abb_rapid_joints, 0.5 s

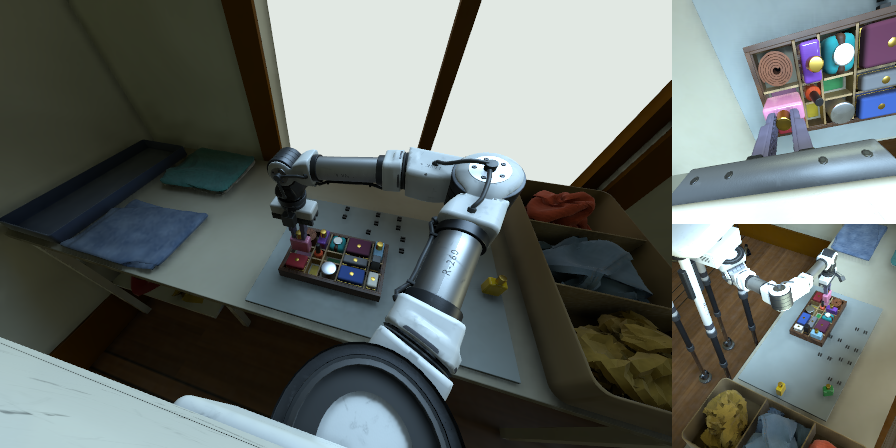R joints 26 105 -94 115 -78 81 88, 620 230 126, 0 0 -100, -2 -100 0, 19. Torso joints 610. Base. Camera 247 21 621, 65 18 -74, 26 -97 0
MoveAbsJ [26.4,104.9,-93.6,115.0,-77.6,80.6,88.2], vmax, fine, tool0;
g_MoveTo 18.8;
Set_torso [610.5];
Set_base [0.0,0.0,0.0];

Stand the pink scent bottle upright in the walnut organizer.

MoveAbsJ [26.3,104.5,-94.4,115.1,-78.3,80.0,88.3], vmax, fine, tool0;
g_MoveTo 0.4;
